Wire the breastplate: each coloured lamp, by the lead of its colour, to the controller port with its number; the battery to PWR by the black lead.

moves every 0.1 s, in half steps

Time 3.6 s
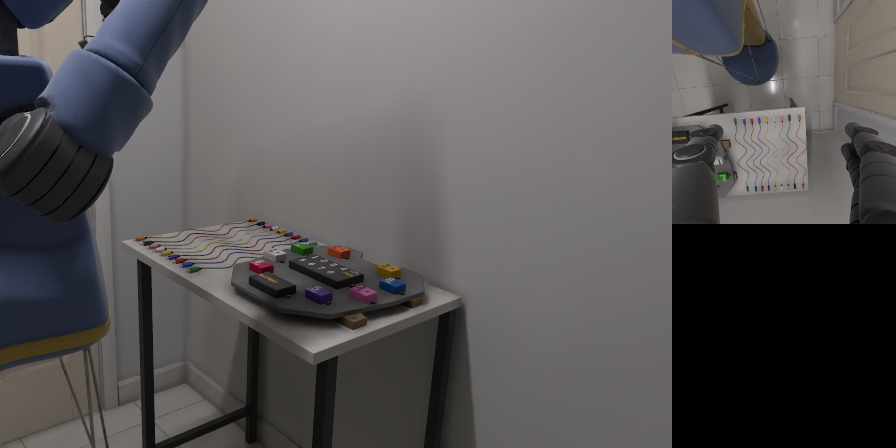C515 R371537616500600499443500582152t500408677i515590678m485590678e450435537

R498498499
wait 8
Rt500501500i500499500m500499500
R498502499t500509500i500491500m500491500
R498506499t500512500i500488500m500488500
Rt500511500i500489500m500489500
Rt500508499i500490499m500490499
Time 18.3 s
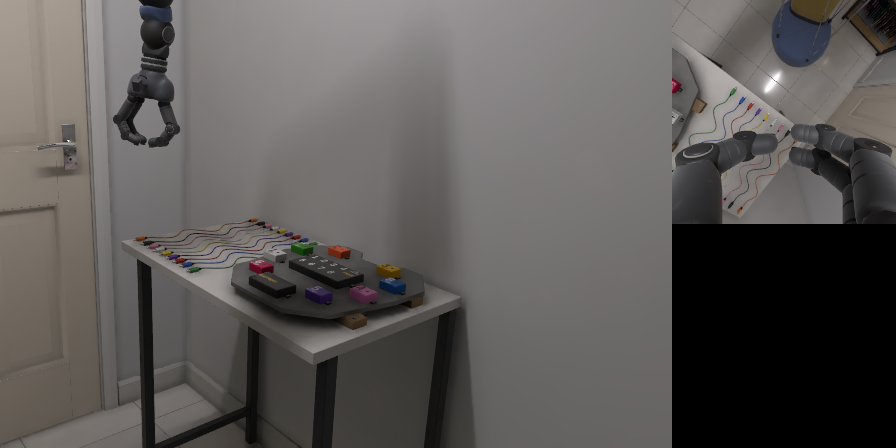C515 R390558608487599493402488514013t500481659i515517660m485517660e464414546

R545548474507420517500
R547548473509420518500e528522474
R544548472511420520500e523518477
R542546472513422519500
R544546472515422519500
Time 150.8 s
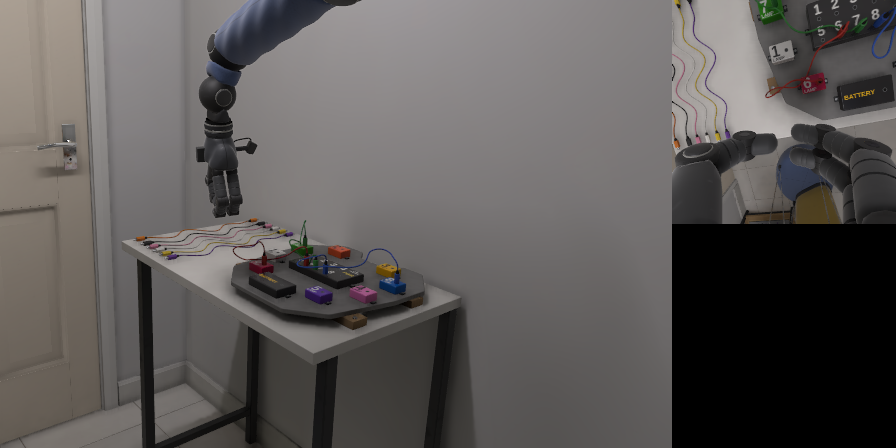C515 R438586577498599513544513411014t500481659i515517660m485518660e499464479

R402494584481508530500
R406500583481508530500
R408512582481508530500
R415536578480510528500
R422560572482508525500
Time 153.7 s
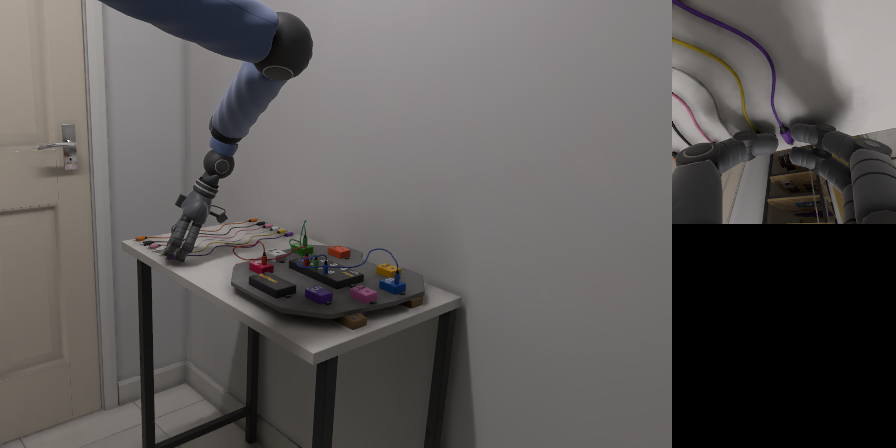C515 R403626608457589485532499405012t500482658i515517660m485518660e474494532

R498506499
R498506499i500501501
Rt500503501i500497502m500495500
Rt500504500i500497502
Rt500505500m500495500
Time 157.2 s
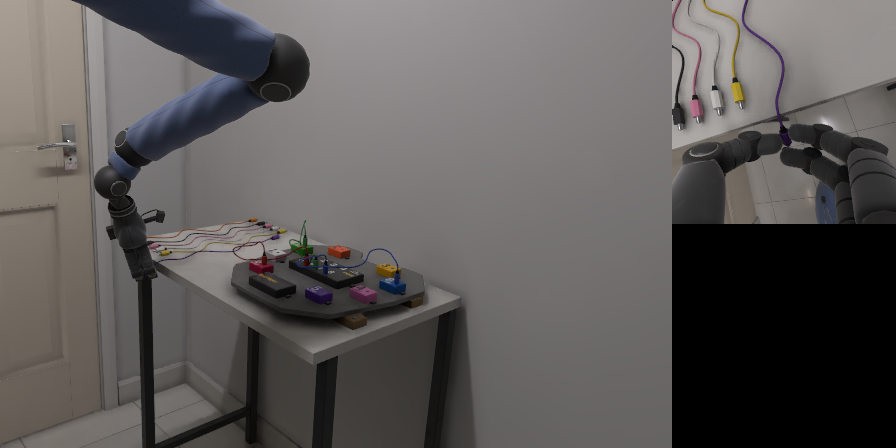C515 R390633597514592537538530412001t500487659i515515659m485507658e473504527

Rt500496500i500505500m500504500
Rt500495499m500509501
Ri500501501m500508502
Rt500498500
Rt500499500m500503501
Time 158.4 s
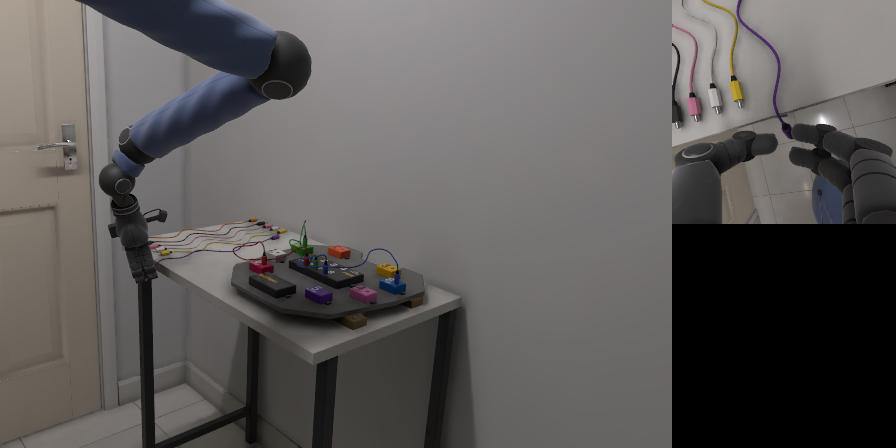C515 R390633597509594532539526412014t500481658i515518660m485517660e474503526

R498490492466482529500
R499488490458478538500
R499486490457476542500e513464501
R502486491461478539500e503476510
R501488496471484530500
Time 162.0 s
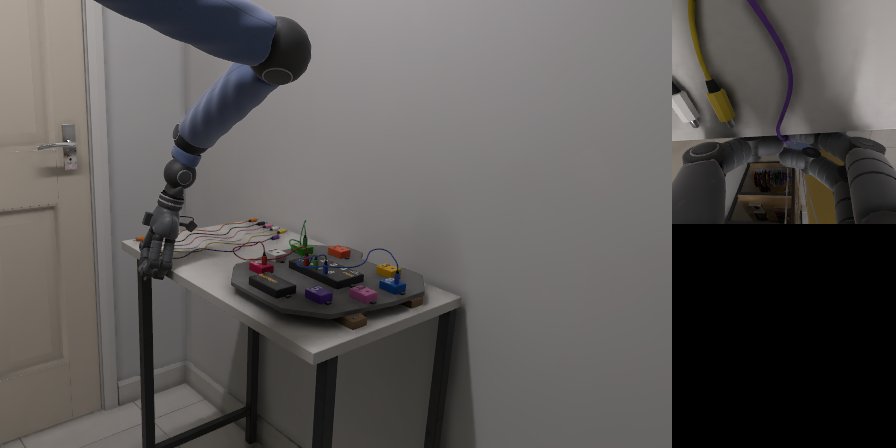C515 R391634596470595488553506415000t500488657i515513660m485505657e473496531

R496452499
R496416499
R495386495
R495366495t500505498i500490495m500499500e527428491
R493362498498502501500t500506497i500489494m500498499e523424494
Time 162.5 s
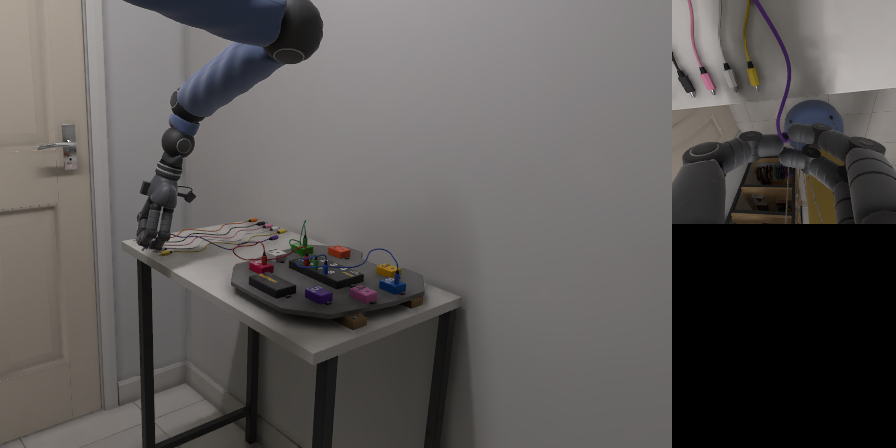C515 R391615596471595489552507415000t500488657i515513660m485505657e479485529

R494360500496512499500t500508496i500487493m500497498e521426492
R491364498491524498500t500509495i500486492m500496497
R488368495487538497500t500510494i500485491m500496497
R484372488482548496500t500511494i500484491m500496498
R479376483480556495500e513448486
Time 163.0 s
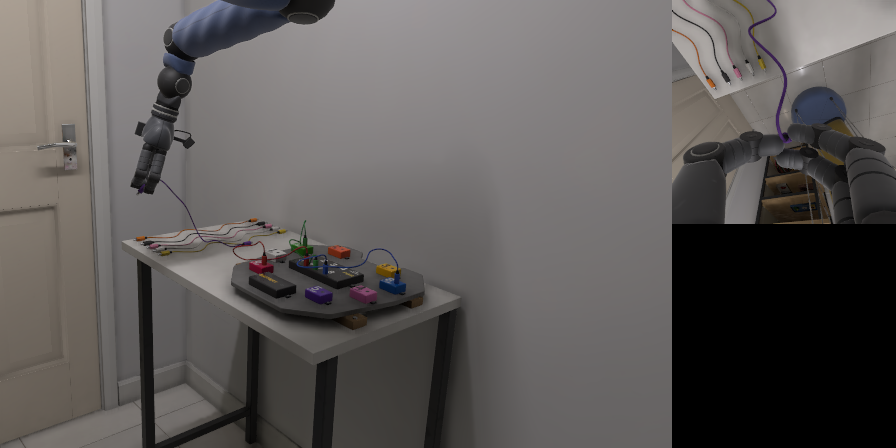C515 R389578595470595490529499404000t500489657i515513660m485502655e484468525

R475380477480558495500t500512494i500483490m500496498e512450484
R473382474478560495500i500482490e509454487
R470386471478562495500e509460485
R469390469478566495500e511456487
R470398464478566495500e510462483
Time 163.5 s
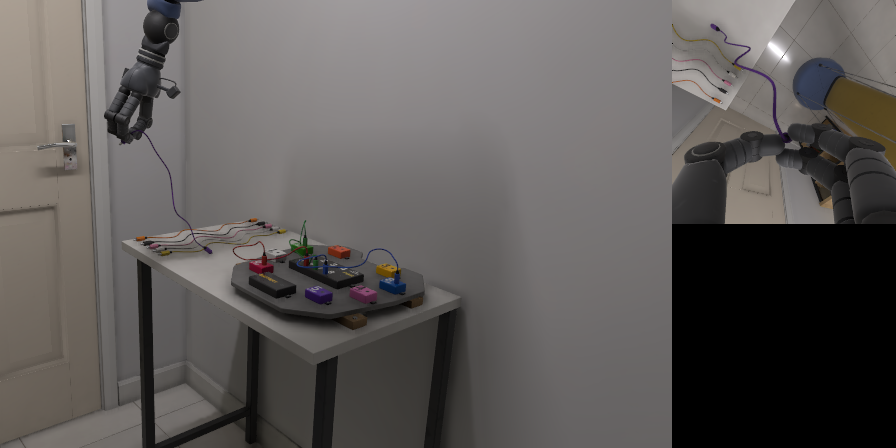C515 R383549588469595491475482405000t500489657i515513661m485502656e486456522

R473396461476566496500e508456481
R480410454476568496500e511460472
R498446438476568496500e525446444
R521490428475568498500e531446420
R538538432475570498500e531486413
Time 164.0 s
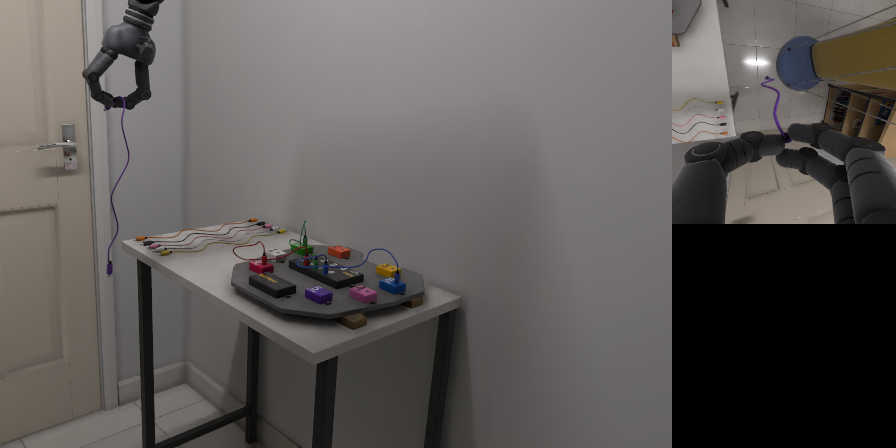C515 R381531576468594492429470436000t500489657i515513661m485502656e491442511

R546568447474570496500e533530421
R551588458474570496500e524556427
R553588465476568496500e524558426
R556586469476568494500e521554428
R561582472476568494500e517546429
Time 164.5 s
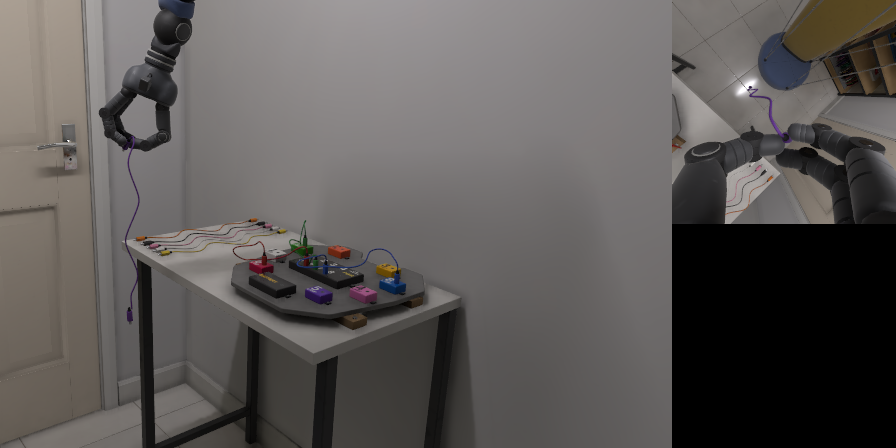C515 R395553563465593491406466504000t500489657i515513661m485502656e497453493

R569574480476568496500t500511494i500481489m500496498e517538429
R577570486478568493500e511530431
R586568496476568494500e509530440
R595554508478568493500e507518448
R600546517476566496500e505516457
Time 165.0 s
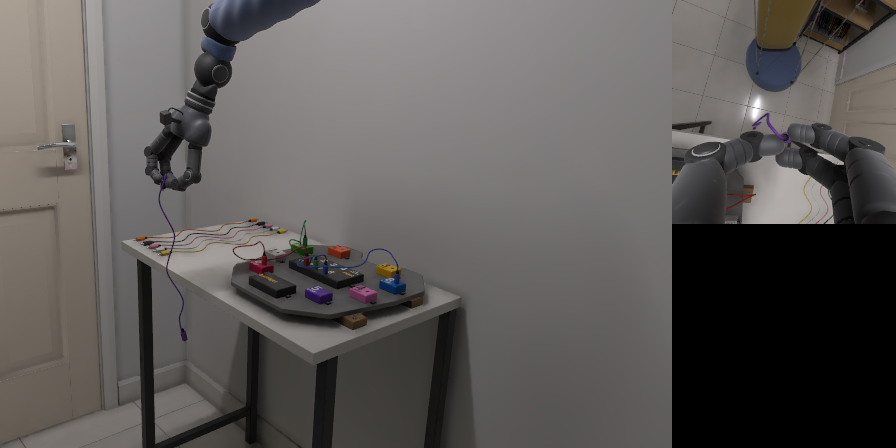C515 R417572561464593492427477564000t500489658i515513661m485501656e500461478

R602530525478564495500e504506474
R601526531478562495500
R604520535478562493500
R607520536476562496500
R607520536478560495500
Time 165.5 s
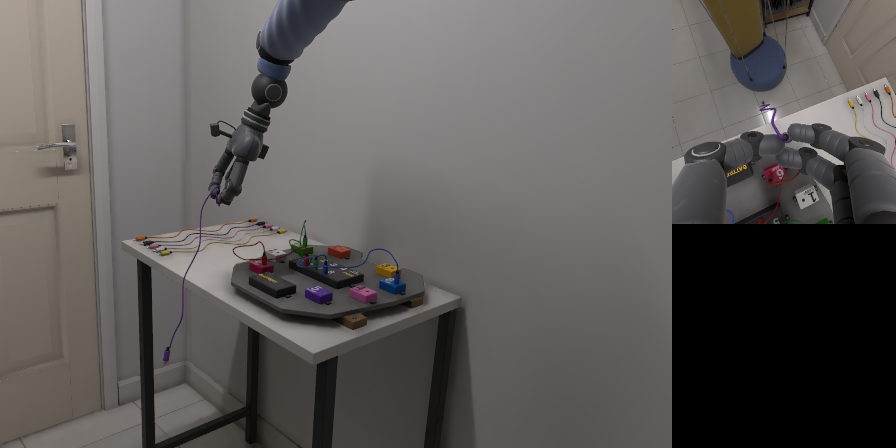C515 R445579569462592493474496597000t500489658i515513661m485501656e500463474

R609524536478556495500
R609526538480552495500e495508535
R604540535482546496500e494516539
R595554531486540495500t500511495i500481488e492522541
R574570522491524496500
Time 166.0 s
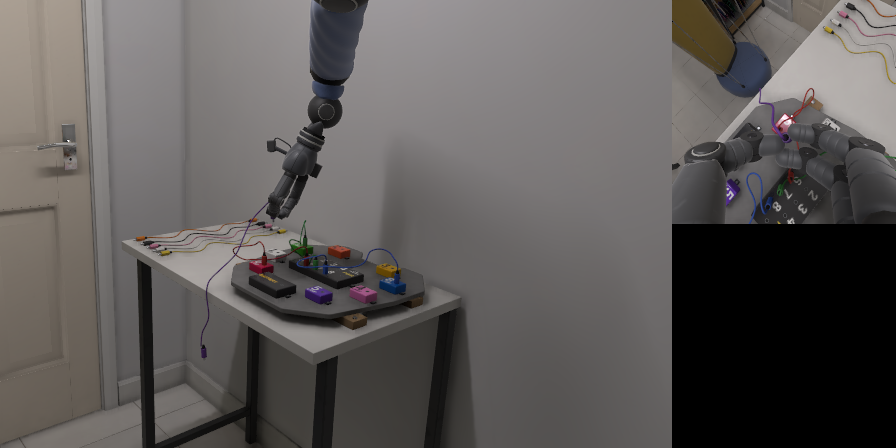C515 R473590578461592494519514597000t500489658i515513661m485501656e499467482

R552570515
R527560507
R511540503501500496500
R501518502
R498504499t500507497i500483489m500498499
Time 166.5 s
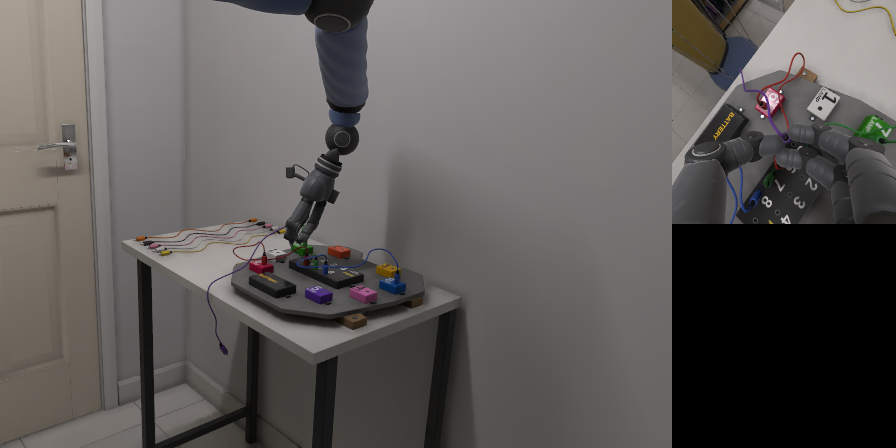C515 R481603581461592494524516596000t500489658i515513661m485501656e497473488

Rt500504499i500485491m500501500
Rt500502500i500487492m500502501
hold
hold
hold
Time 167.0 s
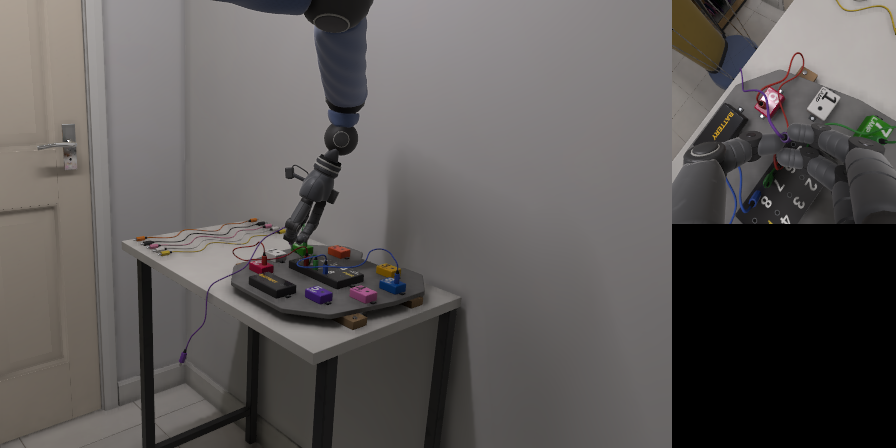C515 R481603581462592494523516596000t500488659i515513661m485503657e497473488

hold
R496496499
hold
hold
hold
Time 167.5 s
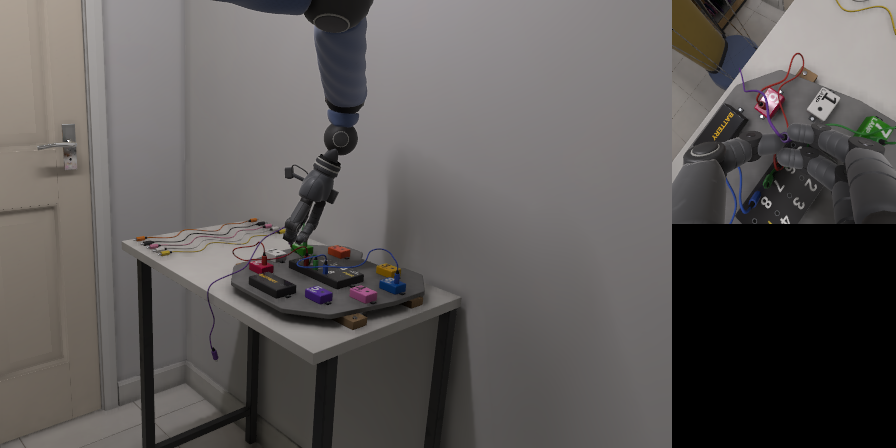C515 R481603581462592494523516596000t500488659i515513661m485503657e497473488

hold
hold
hold
hold
hold
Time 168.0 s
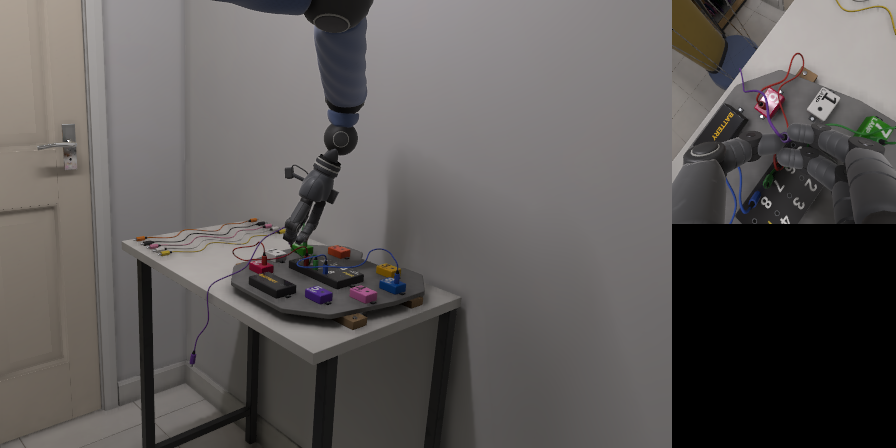C515 R481603581462592494523516596000t500487659i515513661m485503657e497473488

hold
hold
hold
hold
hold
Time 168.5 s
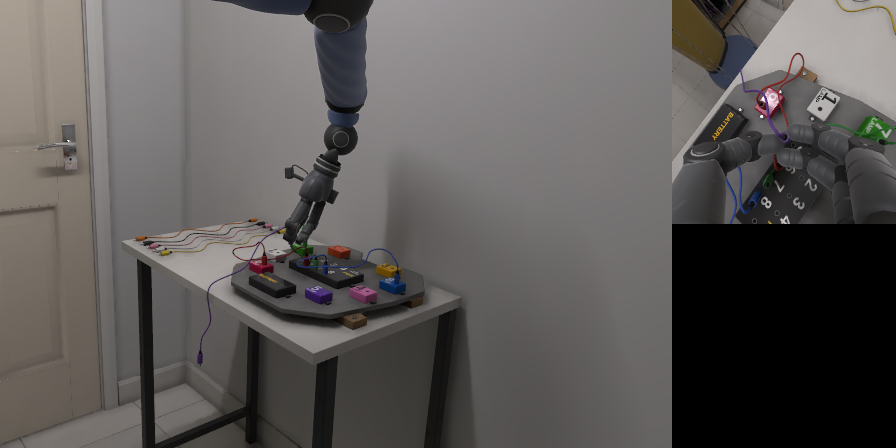C515 R481603581462592494523516596000t500487659i515513661m485503657e497473488

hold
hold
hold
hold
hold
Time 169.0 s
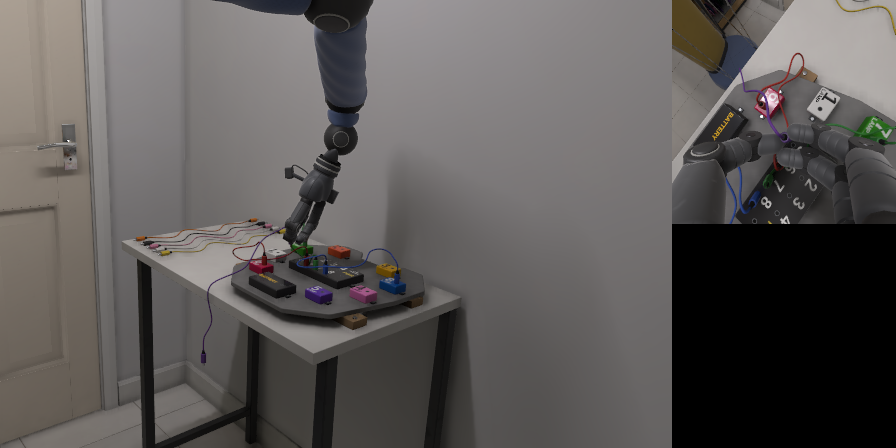C515 R481603581462592494523516596000t500487659i515513661m485503657e497473488

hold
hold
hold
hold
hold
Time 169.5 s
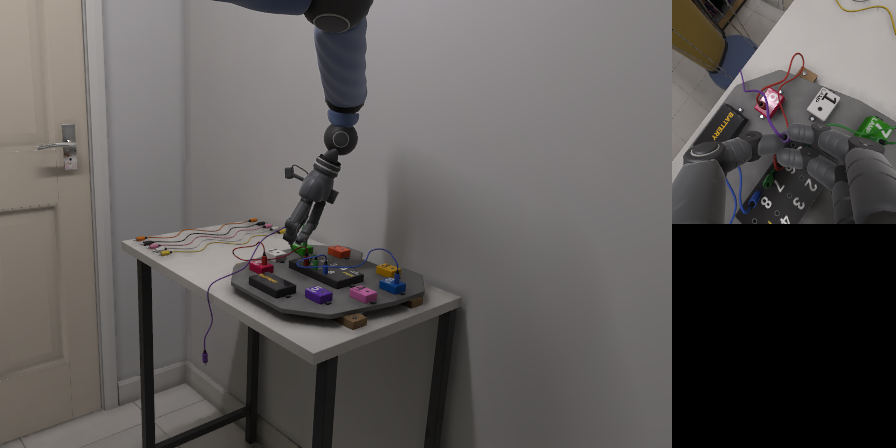C515 R481603581462592494523516596000t500487659i515513661m485503657e497473488

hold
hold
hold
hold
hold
R506502500497502505500
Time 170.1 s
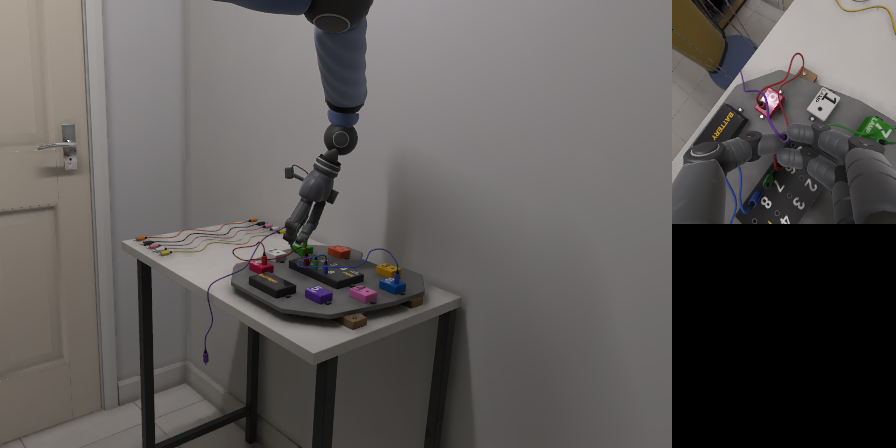C515 R481603581462592494523516596000t500487659i515513661m485503657e497473488

R515510502496504507500
R517522502496504507500
R515528500495504505500
R506526500
R500520500t500507495i500491496
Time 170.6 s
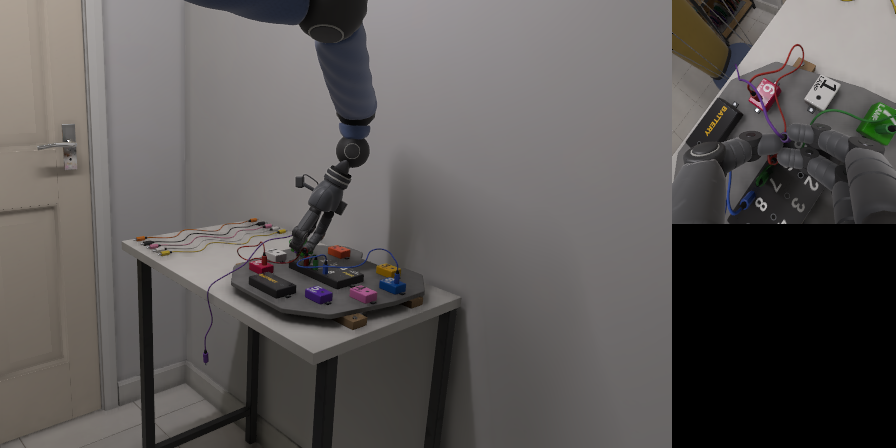C515 R484609582456590492525521595000t500487659i515513660m485503657e495477495

R498514499
R498510499
R498508499
R498508499e494504516
R498508499t500507497
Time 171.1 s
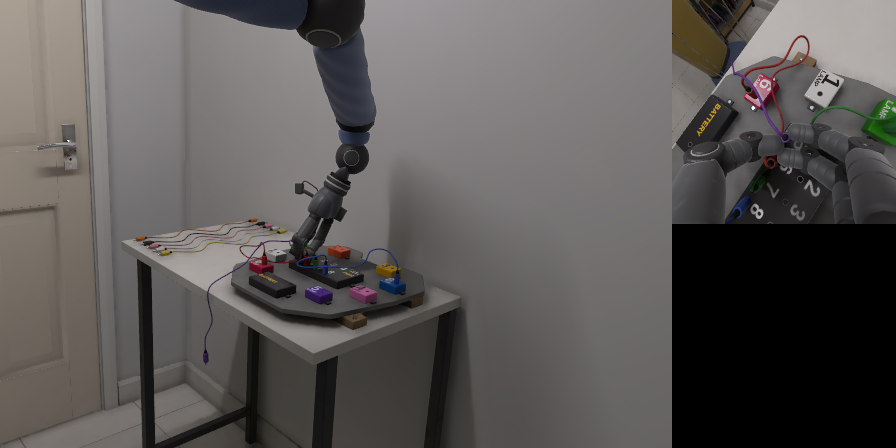C515 R484612581457590492525520595000t500488657i515513661m485503657e494479496

R498508499t500508496i500489495m500498499
Rt500510494i500487494m500497498
Rt500511494i500486494m500496498
Rt500513493i500485493m500496498
Rt500514492i500484492m500495497
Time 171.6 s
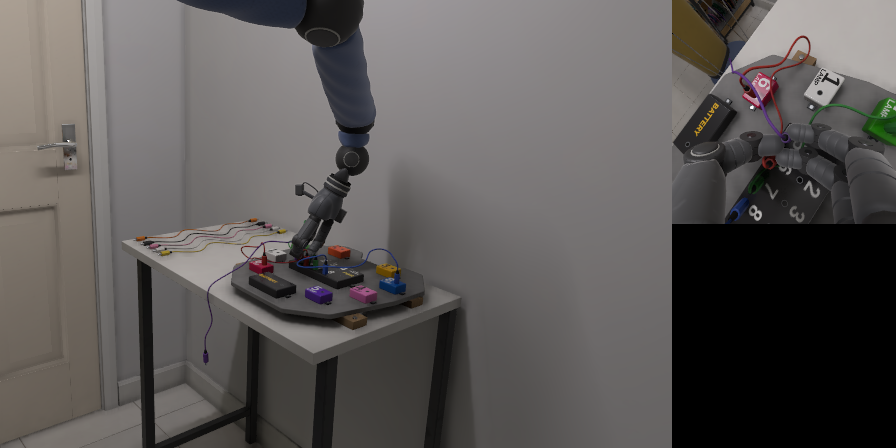C515 R485613582457590492525520595000t500489657i515513661m485501656e494479496

R498504499t500516489i500482490m500494496
R498506499t500522484i500477486m500489492
R498508499t500523484i500476486
R498510501t500523484
R498512501
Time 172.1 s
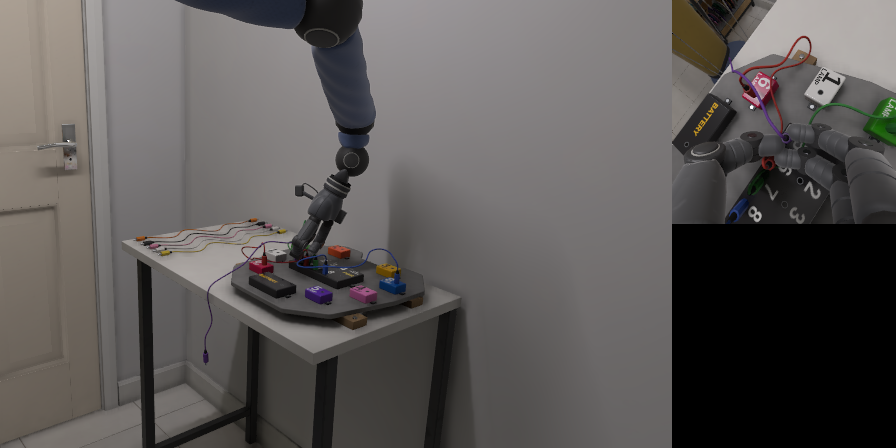C515 R484614581457590492525520595000t500489657i515513660m485500656e494479497

R498512501i500475486m500489493
R500514500
hold
hold
R499516498502500491500
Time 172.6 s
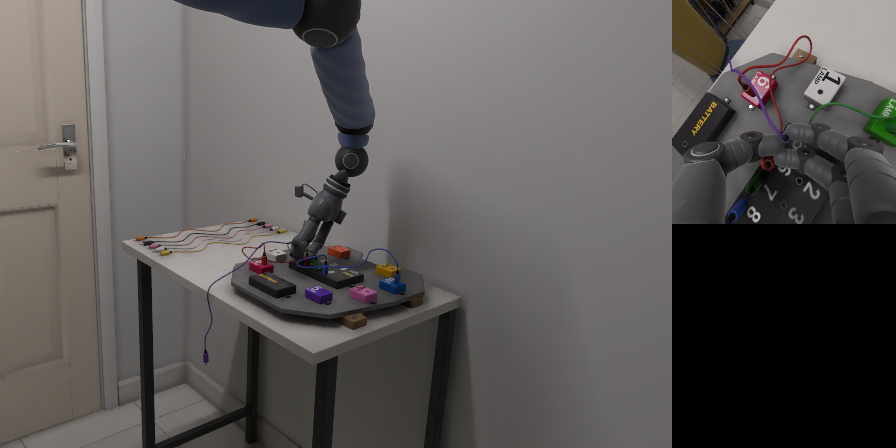C515 R485614582457590493525520595000t500489657i515513661m485499656e493480497

R499518498502500485500
R499518498502500483500
R501520498503502487500
R502522499503502489500
R504522499501502489500
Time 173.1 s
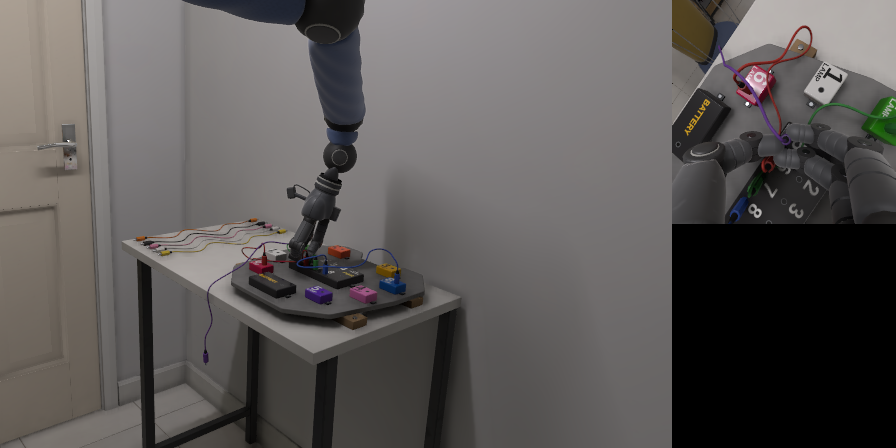C515 R485615582467594495527514595000t500489657i515512660m485499656e495478492

hold
hold
hold
hold
R504520499
R506524498500500500500
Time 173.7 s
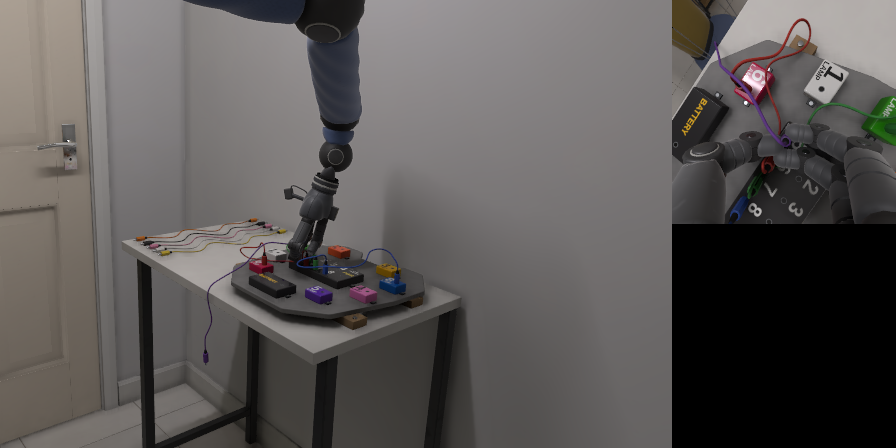C515 R485615582471596495527513595000t500488657i515511659m485499655e495478492

R505526497
R505530497
R505532497
R505532497
hold
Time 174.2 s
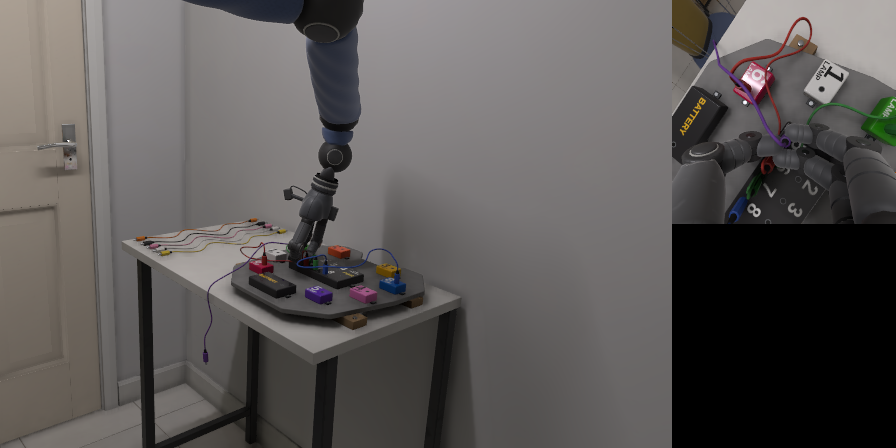C515 R485615582472596496527512596000t500488656i515510659m485498655e495478492

hold
R501518498498500501500
R498506499500500500500
R498498499
R498492499
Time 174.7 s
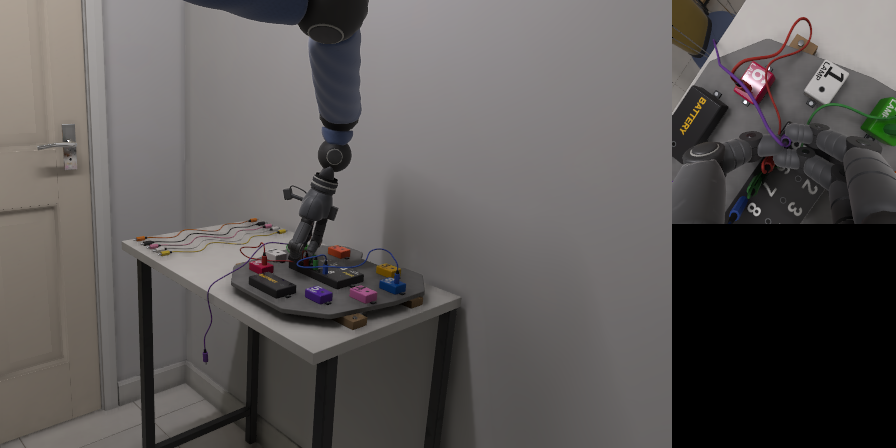C515 R485615582472596496526511596000t500489657i515511660m485499656e496478490

R498490499
hold
R496492501t500524483i500476486m500489492
hold
hold
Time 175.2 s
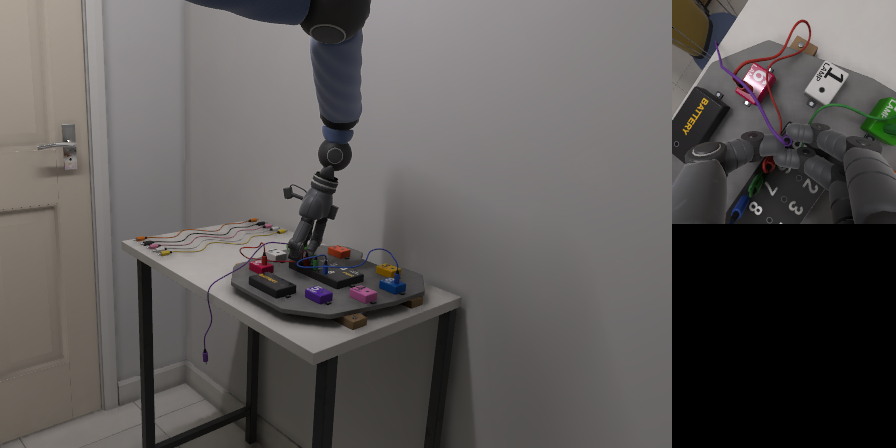C515 R484614581472596496527512596000t500490658i515512661m485499657e496477489

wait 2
Rt500516489i500483490m500496496
Rt500501497i500496496m500509501
Rt500492500i500505498m500517503
Rt500491501i500505499m500517504
Rt500491501i500505499
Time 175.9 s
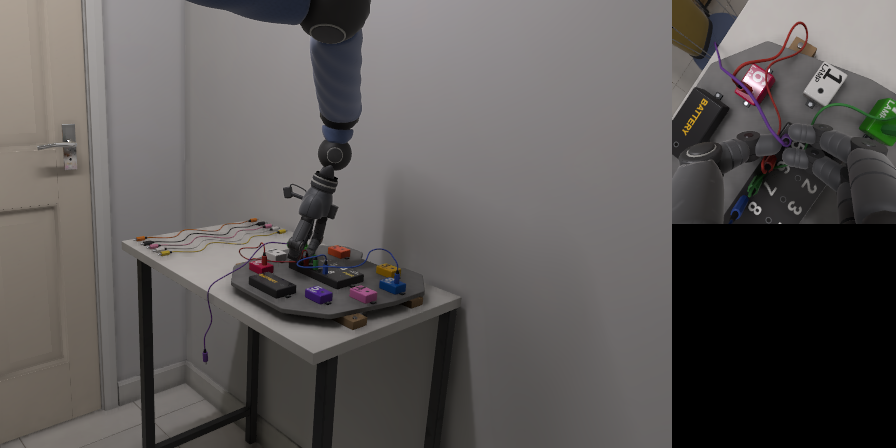C515 R484614582472596496527512596007t500484658i515515660m485512659e496477490

Rt500496501m500507502
Rt500499500i500501500m500505501
Rt500501500
Rm500504501
R498498499
Rm500503502
Rm500503502
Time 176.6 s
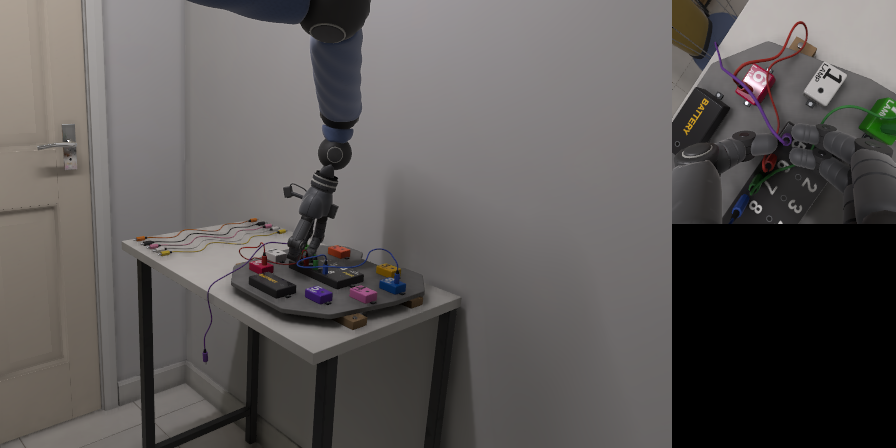C515 R485614582472596496527512596014t500481658i515518660m485518659e496477489

R498494499
R498476499m500503502
R498450501m500502502e504476499
R504414501m500499500e508462490
R503392497502494499500m500498499e510452485
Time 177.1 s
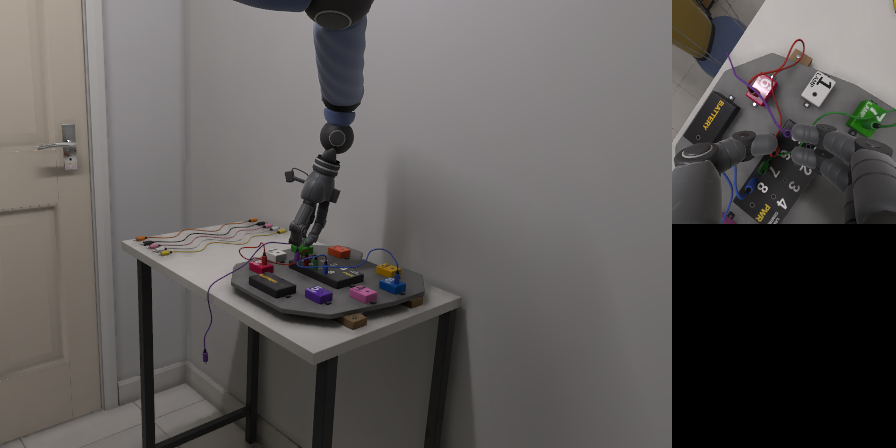C515 R485602582472596497526511596015t500481658i515518660m485520661e497472487

R479396485507476496500m500497499
R451416471514454490500m500498499
R430448461517438487500
R423472458517430487500
R421492459517426485500e505486470
